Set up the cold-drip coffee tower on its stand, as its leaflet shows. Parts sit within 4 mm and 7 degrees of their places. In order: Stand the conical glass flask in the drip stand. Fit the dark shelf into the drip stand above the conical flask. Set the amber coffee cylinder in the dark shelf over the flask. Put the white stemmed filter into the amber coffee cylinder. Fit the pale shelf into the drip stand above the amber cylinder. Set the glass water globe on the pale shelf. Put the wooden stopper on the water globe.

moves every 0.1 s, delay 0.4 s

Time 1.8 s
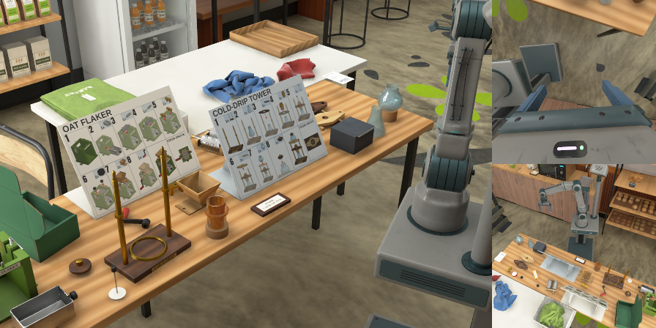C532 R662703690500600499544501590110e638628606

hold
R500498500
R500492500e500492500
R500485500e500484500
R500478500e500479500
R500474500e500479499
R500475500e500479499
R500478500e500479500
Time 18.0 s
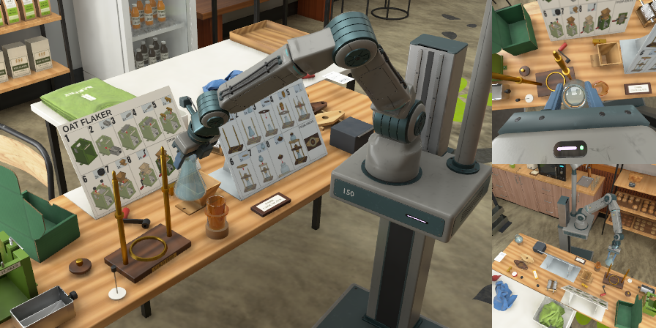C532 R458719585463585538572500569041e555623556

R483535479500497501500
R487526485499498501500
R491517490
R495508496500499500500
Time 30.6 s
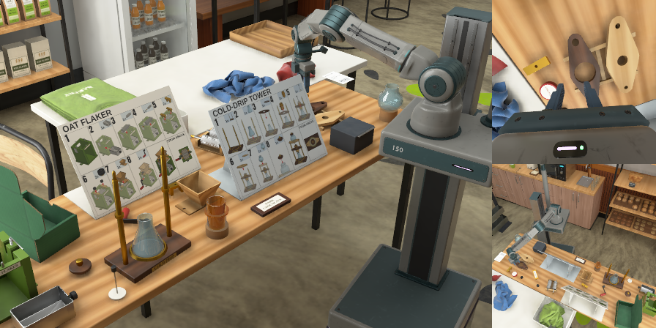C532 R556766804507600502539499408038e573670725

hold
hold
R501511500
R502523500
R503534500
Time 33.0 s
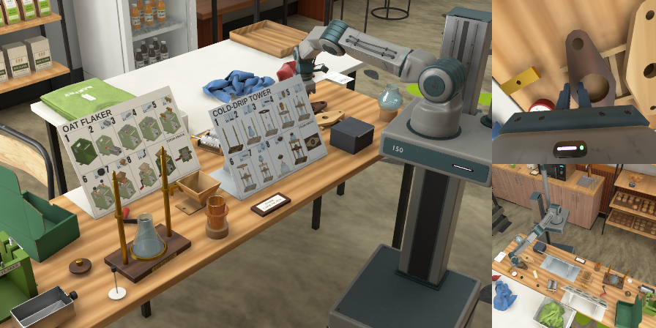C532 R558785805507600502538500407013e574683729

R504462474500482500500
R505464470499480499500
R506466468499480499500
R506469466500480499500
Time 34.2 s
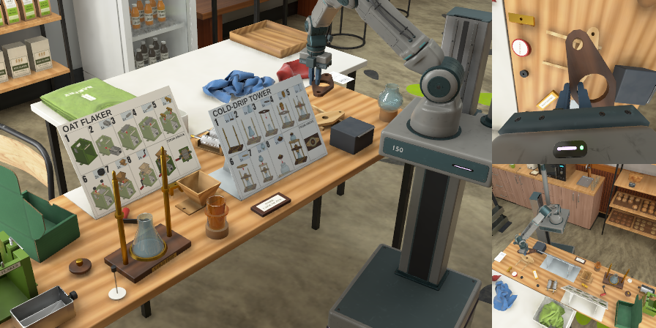C532 R564744773504600506586500450013e578634703

R502481453500480500500
R501483454500480500500
R500484454500481500500
R498485453499481499500
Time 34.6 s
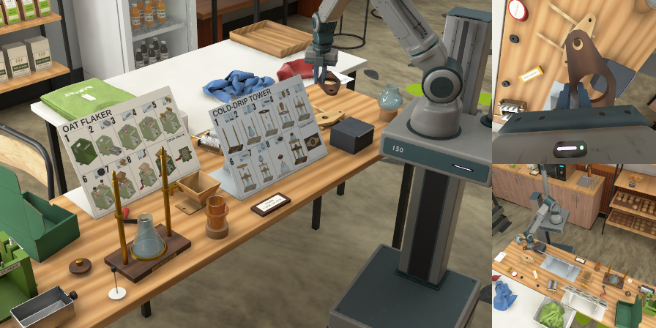C532 R566735754502600507597500476013e587619689

R497486454499480499500
R496488455500480500500
R494489456500481500500
R492490456500481500500
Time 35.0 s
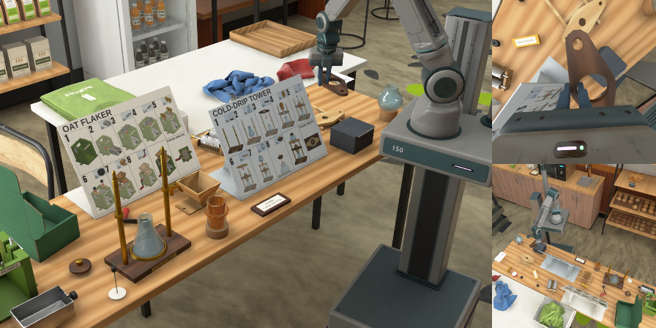C532 R566728734499600507600500505013e599609677

R490492457500480500500
R489493458500480500500
R487494459499481499500
R485495460499481499500
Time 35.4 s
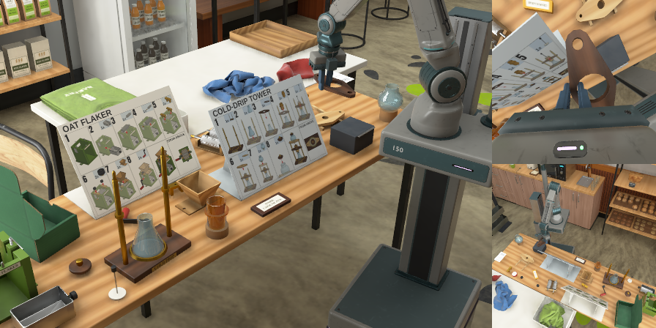C532 R564723715498600507594500533013e611602669

R484496461500480500500
R483496462500480501500
R482497462500481501500
R480499463500481500500
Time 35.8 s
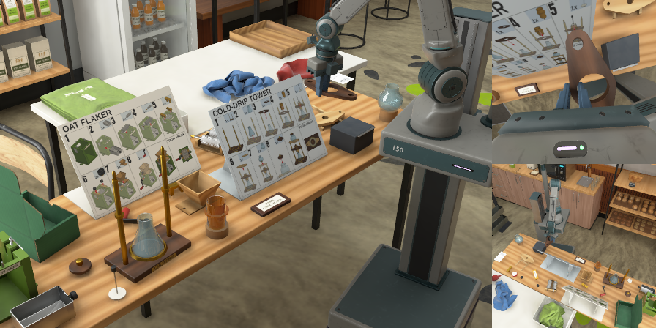C532 R559720697497600506581499559013e618600665

R479499463500480500500
R479499463500480500500
R479500464500481500500
R478500464499481500500
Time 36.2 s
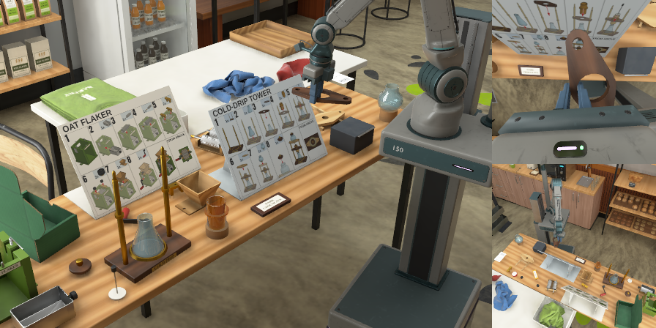C532 R552719681494600505561500579013e619600662

R478500464499480500500
R478500464500480500500
R477500464500481501500
R477501464500481501500
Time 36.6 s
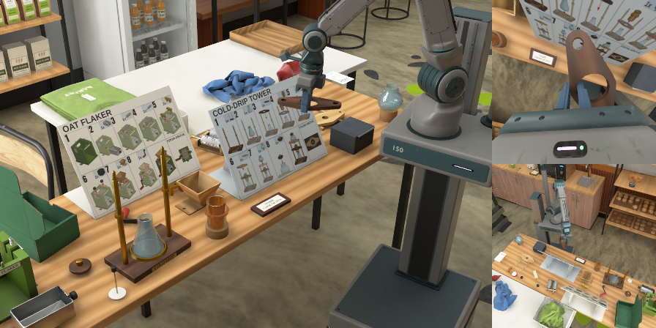C532 R543719665494600503536499593013e614601658

R478500465500480500500
R479500465500481500500
R480500467500483500500
R484500474500486500500
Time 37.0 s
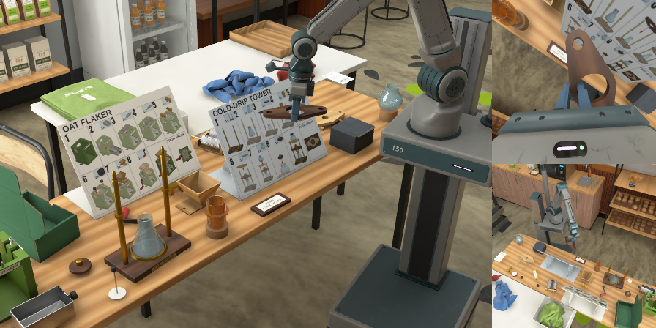C532 R534719649493600501507500600013e608604653

R489500483500490501500
R495500491
hold
hold
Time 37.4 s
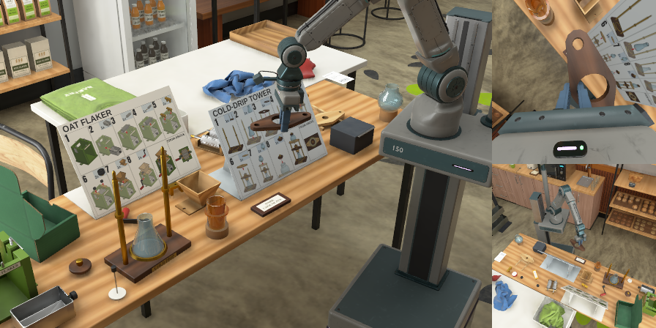C532 R525719635494600499481500598013e601608648

hold
B503500498
B511500492
B522500482
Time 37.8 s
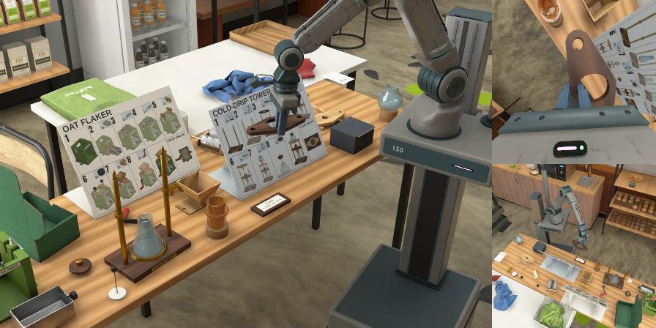C532 R523719631493600499475500597013e599610647

B534499472
R498500500 B545498463
B553498457
B560497454
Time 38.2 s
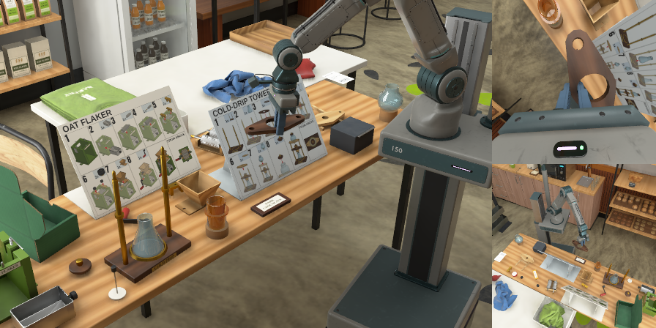C532 R522719631493600499476500597013e598610646

B565497450
B567497447
B567497448
B566497449
